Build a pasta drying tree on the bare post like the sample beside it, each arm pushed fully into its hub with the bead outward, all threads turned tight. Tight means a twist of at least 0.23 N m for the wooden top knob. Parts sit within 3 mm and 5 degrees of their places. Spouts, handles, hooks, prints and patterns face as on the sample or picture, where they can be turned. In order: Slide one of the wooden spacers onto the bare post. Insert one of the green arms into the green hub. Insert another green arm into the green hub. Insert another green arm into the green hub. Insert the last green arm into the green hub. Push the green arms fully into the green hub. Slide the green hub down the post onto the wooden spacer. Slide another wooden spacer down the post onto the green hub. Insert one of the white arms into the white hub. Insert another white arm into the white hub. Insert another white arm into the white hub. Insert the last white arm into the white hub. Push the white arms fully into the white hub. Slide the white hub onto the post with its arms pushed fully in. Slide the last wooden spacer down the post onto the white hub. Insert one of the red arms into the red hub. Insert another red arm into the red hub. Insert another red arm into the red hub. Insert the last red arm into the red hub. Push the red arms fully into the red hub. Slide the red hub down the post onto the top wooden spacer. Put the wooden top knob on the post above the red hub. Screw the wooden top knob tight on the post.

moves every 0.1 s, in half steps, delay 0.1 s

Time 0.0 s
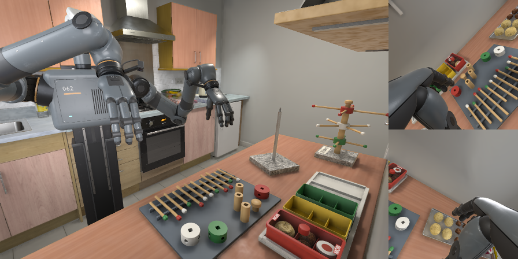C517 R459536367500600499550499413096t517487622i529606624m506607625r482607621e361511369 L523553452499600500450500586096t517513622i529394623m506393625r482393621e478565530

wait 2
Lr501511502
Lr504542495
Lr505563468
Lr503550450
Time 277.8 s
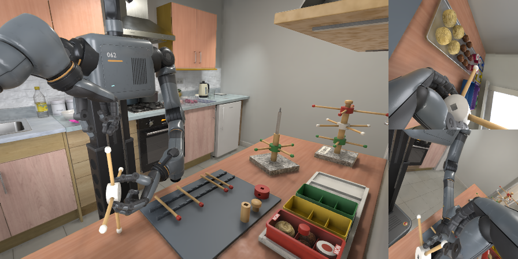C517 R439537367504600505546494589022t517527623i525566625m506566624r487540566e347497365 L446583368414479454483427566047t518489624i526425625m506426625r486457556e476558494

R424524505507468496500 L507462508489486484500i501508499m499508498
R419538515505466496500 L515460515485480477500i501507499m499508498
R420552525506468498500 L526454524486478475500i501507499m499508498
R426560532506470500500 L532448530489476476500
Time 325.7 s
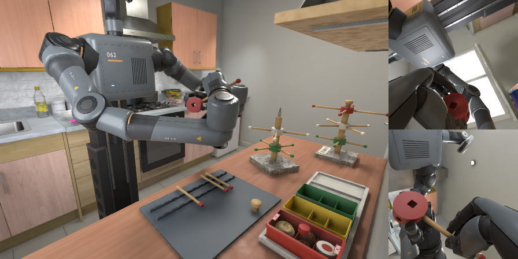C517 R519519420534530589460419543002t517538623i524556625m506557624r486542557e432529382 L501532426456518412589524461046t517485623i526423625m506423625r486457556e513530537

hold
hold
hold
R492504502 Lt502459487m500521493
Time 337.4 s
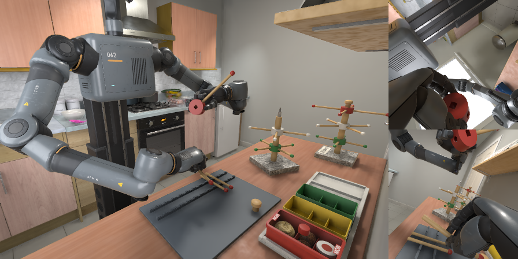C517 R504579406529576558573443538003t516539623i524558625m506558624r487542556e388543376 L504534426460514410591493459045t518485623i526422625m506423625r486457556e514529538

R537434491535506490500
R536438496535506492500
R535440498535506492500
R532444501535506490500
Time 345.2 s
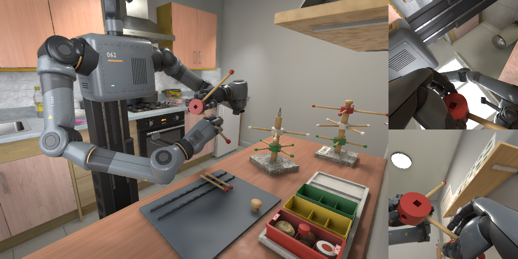C517 R515546413546515587560422482023t516527624i525566625m506566625r487540566e396555395 L504534426460514410591493459045t516485623i526423625m506422625r486457556e514528538

R489496478
R483494470498500501500
R480496466488498503500 L500500500497498497500
R481500470477496507500e485480461 L498500501495498489500
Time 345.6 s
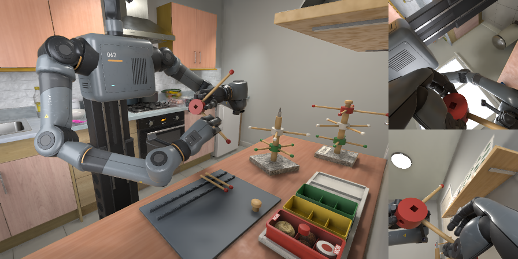C517 R512546409546517587561422483023t516527624i525566625m506566625r487540566e394554393 L504534426460514409591492459045t516485623i526423625m506422625r486457556e514528538

R481508476470494511500e485476456 L498500501491496482500
R483518484468494511500 L498498501486492475500
R486532494468494511500 L499498502483490471500
R488538501469494509500 L497498503483492470500
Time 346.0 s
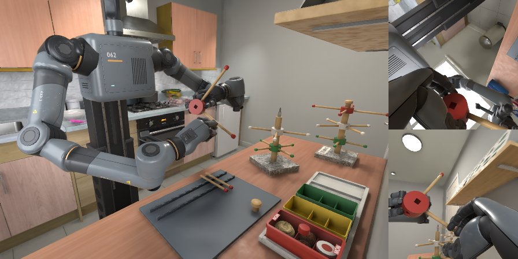C517 R508551404540542581567426505023t516527624i525566625m506566625r487540566e390548382 L504534426467512406590472465045t516485623i526423625m506422625r486457556e512527542

R492546509469494509500 L499500504483492470500
R498554515467494509500 L499500502483490470500t505460487
R502560522467494509500 L499498502485490469500
R504564530467494509500 L499498502484492467500
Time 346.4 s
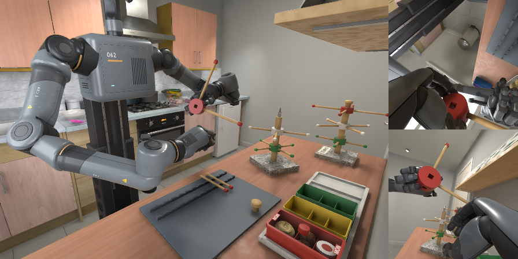C517 R507561406534560572571433522023t516527624i525566625m506566625r487540566e390545378 L504534426475507403584451475045t516485623i526423625m506422625r486457556e510526547

R511568537467494509500 L499498502484492467500
R514570542467496509500 L499498502483490470500
R520570546467496508500 L499500502485490469500
R521570550469494507500 L499500502485492469500
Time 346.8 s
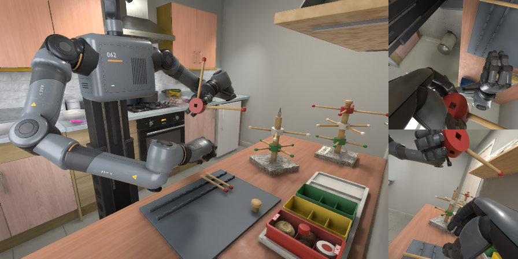C517 R510579415526580554574447542023t516527624i525566625m506566625r487540566e395543376 L504533427483500401568428489045t516485623i526423625m506422625r486457556e505525554

R523568552469494507500 L499500502484492467500
R525566551467496508500 L501500502484490467500
R523564545467496508500 L499500502485490469500
R520560542467496508500e552488506 L497500503485492469500t506460487
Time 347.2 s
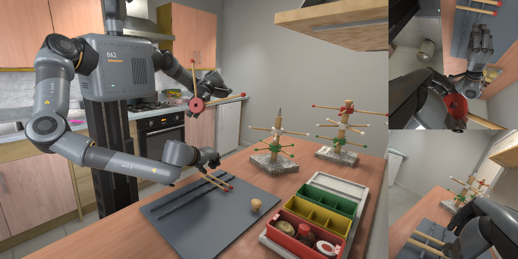C517 R514593424520591537574461554023t516527624i525566625m506566625r487540566e403542376 L504533427488493401551414500045t516485623i526423625m506422625r486457556e501525558

R516552535469496507500 L498500501485492469500
R514542525472496504500 L498500501484490467500
R508528514478498502500 L498500501486490467500
R502516506486500502500 L496502501487492468500
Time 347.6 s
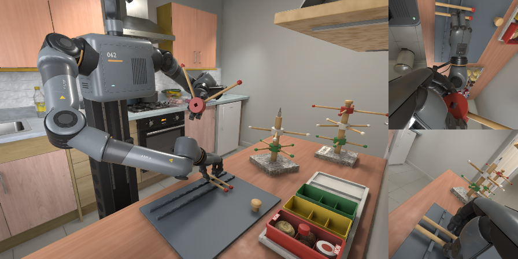C517 R518604430516597517574477563023t516527624i525566625m506566625r487540566e414539377 L504533428492484402529405513045t518485623i526423625m506423625r486457556e495525562

L496502501485492469500
R500500500 L496502499484492467500
L496502499486492467500
L496502501487492468500
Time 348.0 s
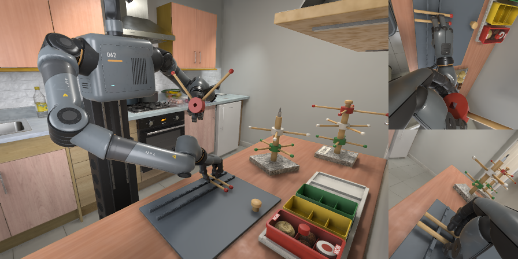C517 R518605430515598512574481564023t516527624i525566625m506566625r487540566e416537377 L503533428492474404501403526045t518485623i526423625m506423625r486457556e488527565

L498504501487492468500
L498504499486492467500
L496502499486492467500
L496502499487492468500
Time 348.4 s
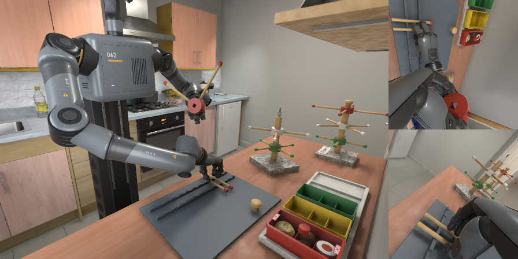C517 R518605430515598512574481564023t516527624i525566625m506566625r487540566e416537377 L503534427490467406478409534045t518485623i526423625m506423625r486457556e484529566

L498504499485492469500
L499504498484492467500
L500504500486492467500
L500504500489494468500
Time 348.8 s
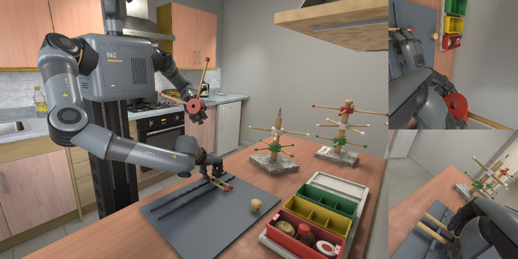C517 R518605430515598513574481564023t516527624i525566625m506566625r487540566e416537377 L502534427485459410452423542045t518485623i526423625m506423625r486457556e487526566

L500504500487494468500
L499502498487494470500
L498500499491496477500
L498498501494498487500
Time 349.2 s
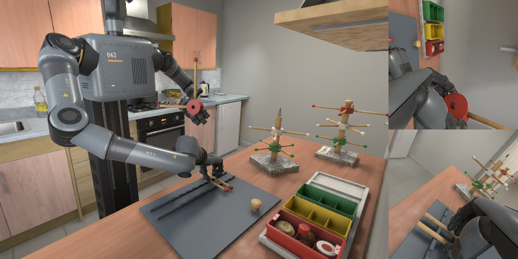C517 R518605430515598513574481564023t516527624i525566625m506566625r487540566e416537377 L502535427480456413436439546045t518485623i526423625m506423625r486457556e491526565

hold
L500500500499500498500
hold
hold
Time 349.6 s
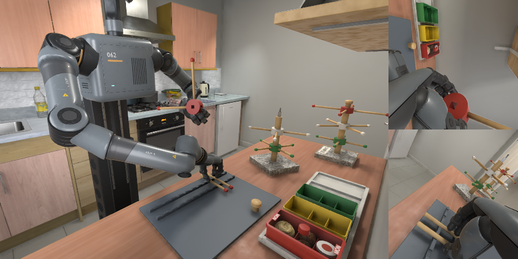C517 R518605430515598513574481564023t516527624i525566625m506566625r487540566e416537377 L502535427479455413434441547045t518485623i526423625m506423625r486457556e491525564

L500500500
R500502500t500503500i500498500m500498500
R500506500t501511497i500495498m500495498r500500499
R500508500t500503500i500498500m500498500r500500501
R502510499t501506498i500497499m500498499r500501500 Lt504459487
R502510499t502516494i499492498m500493497r500501498
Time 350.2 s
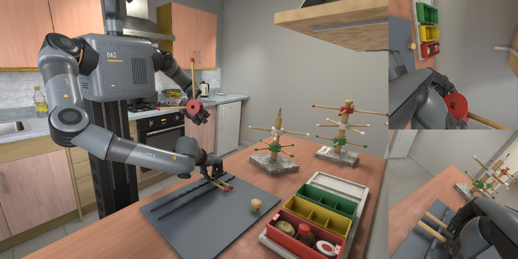C517 R518606430515598513574481564013t517534622i525563624m506563624r487540566e416537378 L502535427479455413434441547045t518485623i526423625m506423625r486457556e491525564

R501508502t500498500i500501500m500501500r500500501
R501508502t500505499i500498500m500497500r500500499
R500508500t499490504i500503502m500503503r500500501
R500508500t500502500i500499500m500498500r500500499
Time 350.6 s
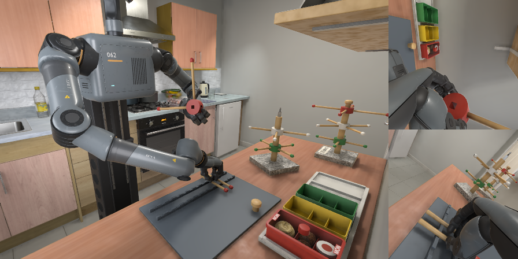C517 R518608430515598513574481564006t517538621i525561624m506561623r487540566e417538379 L502535427479455413434441547045t517485623i526423625m506423625r486457556e491525564

R498508501t499493502i500502501m500502501r500500501
R498508501
R500508500t500494502
R500506500t500498501
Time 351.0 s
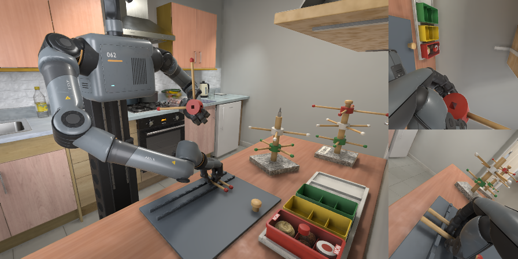C517 R518610430515598513574480564013t516533623i525562625m506562624r487541567e417539380 L502535427479455413434441547045t517485623i526423625m506423625r486457556e491525564

R500504500
R500506500
R500500500
Rt500501499
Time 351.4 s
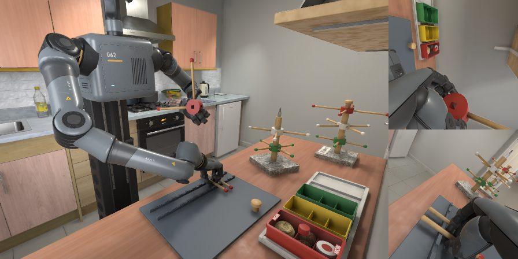C517 R518610430515598513574480564014t517532624i525562625m506562625r487541567e417540380 L501535427479455413434441547045t517485623i526423625m506423625r486457556e491525564

hold
hold
hold
hold
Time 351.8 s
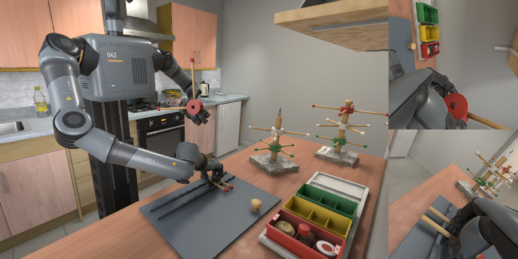C517 R518610430515598513574481564013t517532623i525562625m506562625r487541567e417540380 L502535427479455413434441547045t517485623i526423625m506423625r486457556e491525564

hold
Rt500500501
R500498500
R498496501
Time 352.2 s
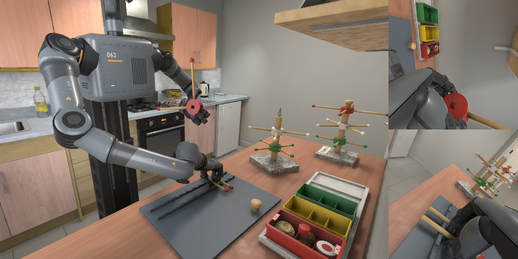C517 R518610430515598513574480564013t517532624i525562625m506562625r487541567e417540380 L502535427479455413434441547045t517485623i526423625m506423625r486457556e491525564

R498496499
hold
hold
hold
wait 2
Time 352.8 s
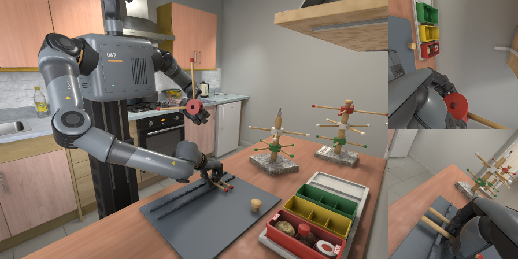C517 R518610430515598513574480564013t517532624i525562625m506562625r487541567e416539380 L502535427479455413434441547045t517485623i526423625m506423625r486457556e491525564

hold
Rt500506500i499494500m500495500
hold
Rt500507500i499494500m500495500
Rt501508497i500495498m500497498
Rt503523490i499488495m500490495r500500498
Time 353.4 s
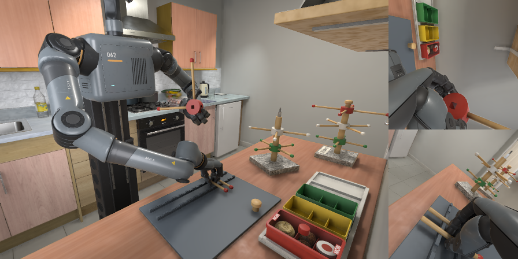C517 R518610430515598513574480564006t516535625i524558626m506558625r487541567e416539380 L502535427479455413434441547045t517485623i526423625m506423625r486457556e491525564

Rt505536481i499482491m500484491r500500497
Rt506539478i498479490m500482490
Rr500500497
Rt507537479m500481489r500500497
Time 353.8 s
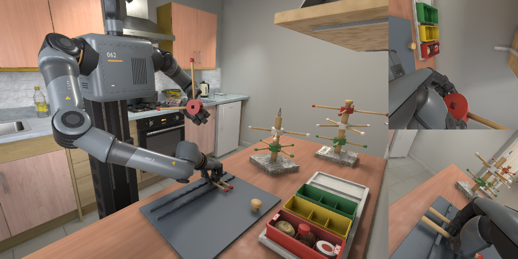C517 R518610430515598513574480564002t516539623i524557625m506558624r487541564e416539380 L502535427479455413434441547045t517485623i526423625m506423625r486457556e491525564

Rr500500497
Rr500500497
R500496500
R500490500r500501497
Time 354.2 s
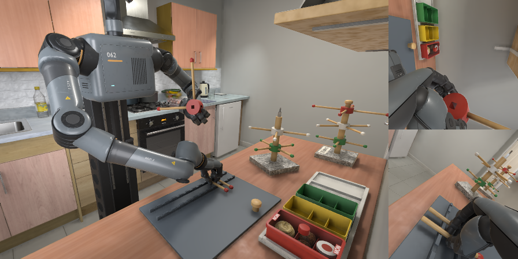C517 R518610430515598513574480564002t516539623i524557625m506558624r487541560e416539380 L502535427479455413434441547045t517485623i526423625m506423625r486457556e491525564

R500480500500498500500
R500466500503498497500
R501456496510496493500t508536480r500501499
R504454486518494484500
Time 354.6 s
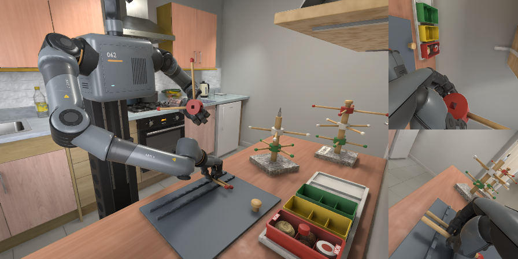C517 R518604430516598515573478565002t516539623i524557625m506558624r487542557e415538377 L502535427479455413434441547045t517485623i526423625m506423625r486457556e491525564

R508450477525492478500
R513440467526492474500
R519432459526492474500
R522426454526490474500
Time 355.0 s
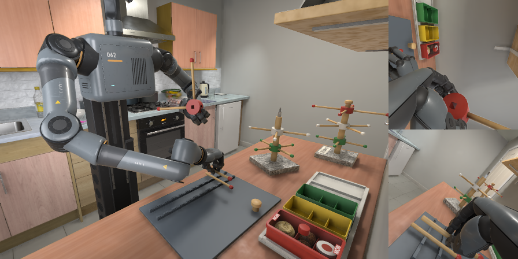C517 R520594426528591530566459563002t516539623i524557625m506557624r486542557e409543380 L502535427479455413434441547045t517485623i526423625m506423625r486457556e491525564

R523420452526490474500
R523414450526490476500
R521408450526490476500
R518406453526490474500
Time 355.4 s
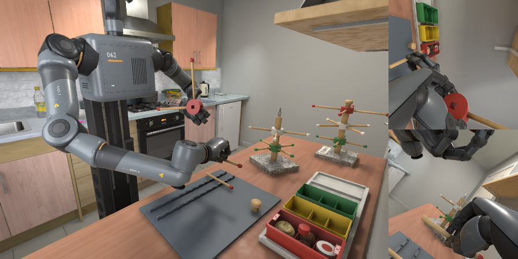C517 R526576416541577549551436557002t516539623i524557625m506557624r486542557e410544382 L502535427479455413434441547045t517485623i526423625m506423625r486457556e491525564

R513404459524490474500
R508404464524488476500
R505404474524488476500
R499408482524488474500
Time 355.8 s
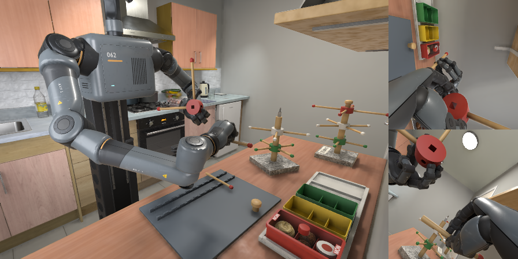C517 R529552407549555568531416545002t516539623i524557625m506557624r486542557e418540382 L502535427479455413434441547045t517485623i526423625m506423625r486457556e491525564

R491416492526488474500
R487426504526488476500
R484442515524486476500
R482460526522486477500
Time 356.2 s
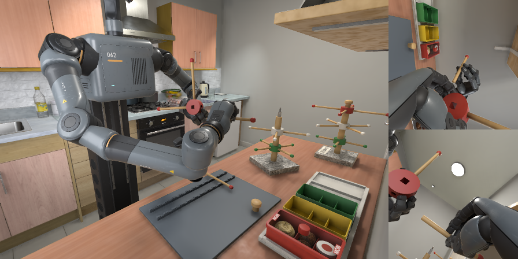C517 R527534406550531580510405531002t516539623i524557625m506557624r486542557e421540385 L502535427479455413434441547045t517485623i526423625m506423625r486457556e491525564

R486478529519490480500
R490494524513492488500
R494500514507494494500
R498502507503498497500
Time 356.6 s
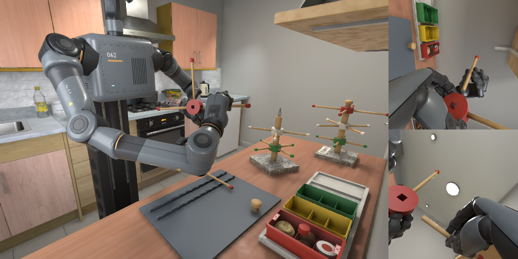C517 R524529411547516587497402520002t516539623i524557625m506557624r486542557e423542388 L502535427479455413434441547045t517485623i526423625m506423625r486457556e491525564

hold
hold
hold
R496500501
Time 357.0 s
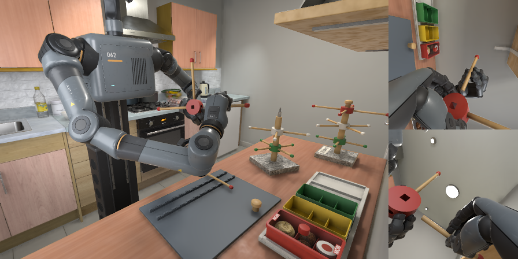C517 R524529412547514587496402518002t516539623i524557625m506557624r486542557e423542389 L502535427479455413434441547045t517485623i526423625m506423625r486457556e491525564

R494498502498498499500
R490498503
R487498506499498498500
R486500508499498498500
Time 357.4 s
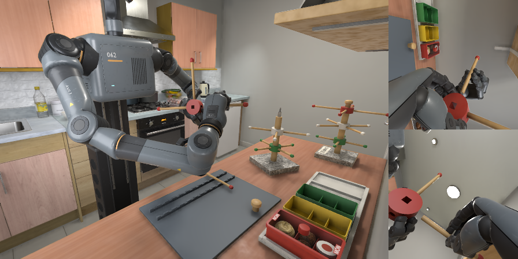C517 R522529413546515587495402519002t516539623i524557625m506557624r486542557e423542389 L502535427479455413434441547045t517485623i526423625m506423625r486457556e491525564

R488500508497498497500e489500491
R487500506i498478489
R488500503
R491502505
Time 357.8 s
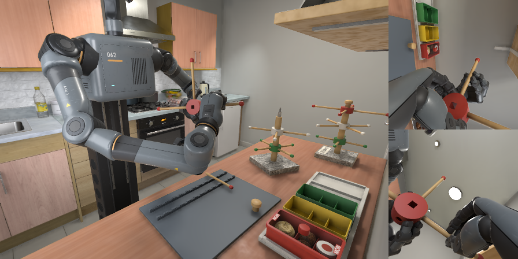C517 R520529414546515588493402520002t516539623i524557625m506557624r486542557e420543388 L502535427479455413434441547045t517485623i526423625m506423625r486457556e491525564

R491502505 Li499522495
R491502505500498500500
hold
R495502506
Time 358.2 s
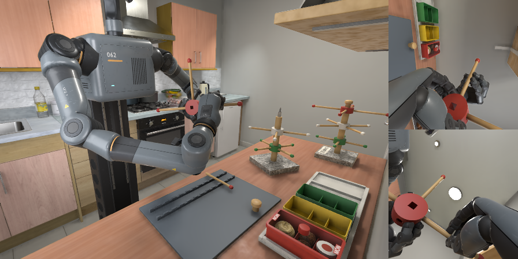C517 R518529414546515588493402520002t516539623i524557625m506557624r486542557e418544388 L501535428478455413434441547045t515486623i526424625m506423624r486457556e491525565

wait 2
R495500504 Lt508458487i499520495
hold
R493502504
R491502505499498498500
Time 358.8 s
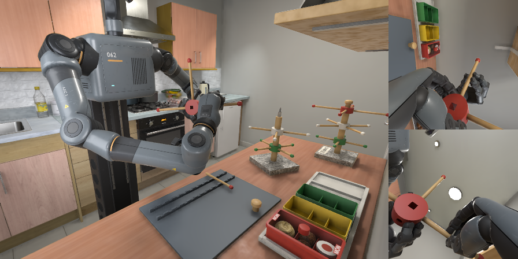C517 R518529415546515588493402520002t516539623i524557625m506558624r486542557e418544388 L501535428478455413434441547045t516486623i526424624m506424624r486457556e491525565

R492496507495498491500
R494492508491496484500
R494490508489494482500
R493492506492494486500
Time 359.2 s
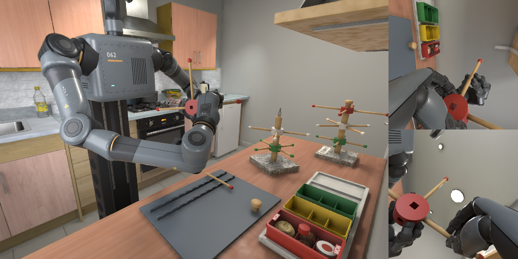C517 R518528415546514588487403523002t515539623i524557625m506557624r486542557e419544388 L501535428478455413434441547045t516486623i526425624m506424624r486457556e491525565

R495502504500498500500
R496512501509502516500
R494518500514504525500t510536480
R494520500514502527500
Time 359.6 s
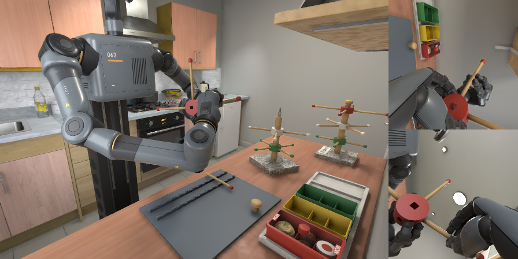C517 R518528415546515588489403522002t515539623i524557625m506558624r486542557e417545388 L501535428478456413434441547045t517487623i526425624m506424624r486457556e491525565

R494518502513502523500
R495514504509502516500
R495504506501498502500 Lm499519494
R496492507492496488500
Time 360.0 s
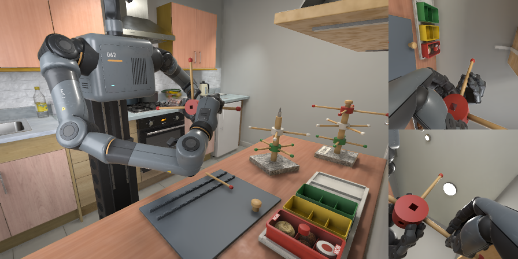C517 R518531414546514588504401514002t516539623i524557625m506557624r486542557e414547389 L501535428478455413434441547045t517487623i526425624m506425624r486457556e491525565

R496486507488494479500
R496486507488494479500
R498492507
R499500504500498500500
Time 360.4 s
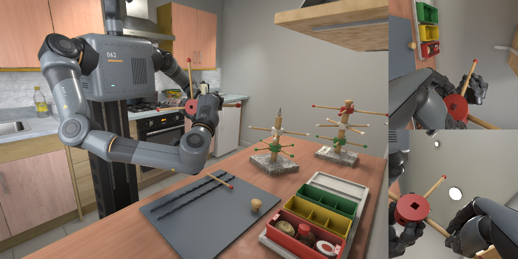C517 R518529415546515588492403521002t517538623i524557625m506557624r486542557e417544387 L501535428478455413434441547045t516487623i526425624m506424624r486457556e491525565

R502502501504500505500
R504502499
R502500499502500501500 Lt508456486i499519495m499520493
hold
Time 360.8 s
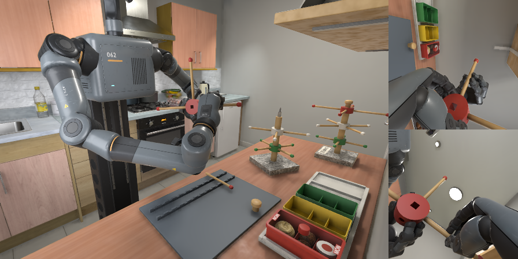C517 R518529415546515588493402520002t517538623i524557625m506557624r486542557e418544388 L501535427478455413434441547046t517487623i526425624m506424624r486457556e491525564

hold
hold
R499500502500498500500
Rt505529487i499483493m500486493 Lt505456486i499520495m499519493
R501498502t502510497i500494498m500495498
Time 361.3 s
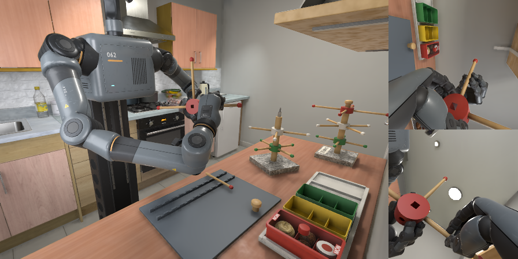C517 R518529415546514588493402520002t517538623i524557625m506557624r486542557e418544388 L501535427478455413434442547045t518487623i526424624m506425624r486457556e491525564

R500498500500500500500t500499500i500501500m500501500
Rt500499500i500501500
Rt500499500i500502500m500502500
R496498495t501499500i500502500m500502500
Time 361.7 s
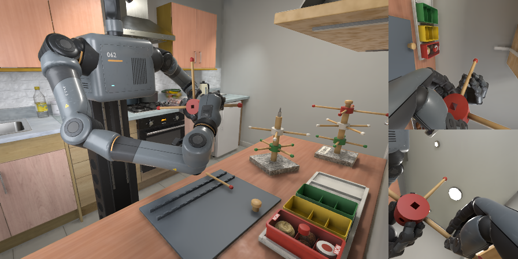C517 R519529415545515588493402520006t517536624i525559625m506558624r486542557e418544388 L502535427479455413434441547045t518487623i526424624m506424624r486457556e491525564

R492496488t501495500i501505500m500506500r500499501
R486494475498500501500t500491499i501506500m500507500r500499505
R481496464495502506500t500493500m500505500r500498506
R479508462489508513500t499496500r500499506 L498500501497500497500
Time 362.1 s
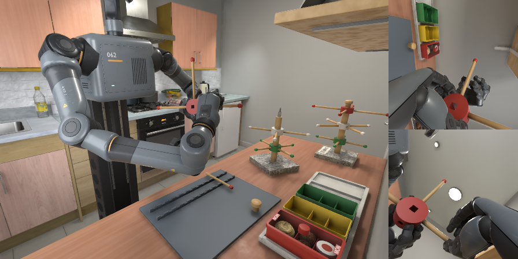C517 R517529412545515588493402520016t517531624i525563625m506564624r487542559e417544386 L502535427479455413434441547045t518486623i526424624m506424624r486457556e491525564

R478524469481512520500r500499505 L498498501493498492500
R482544482476514524500 L498496501489496484500t504457487i499520496m499519494
R490560495476514526500r500500502 L498494501485494477500
R497576511476512526500t500501500 L498492501482494474500
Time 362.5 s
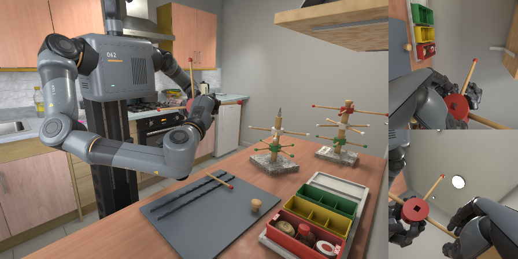C517 R513534405549532581508406533022t517527624i525566625m506566624r487540566e408543380 L501534427477453415430448548046t518486623i526424624m506424624r486457556e492526564

R505584524474512526500 L499488498482494472500
R509592533474512526500 L499486496481496470500
R512594540476512524500e490508507 L500484492481496470500
R515594546476512524500e496510509 L503484489483496470500
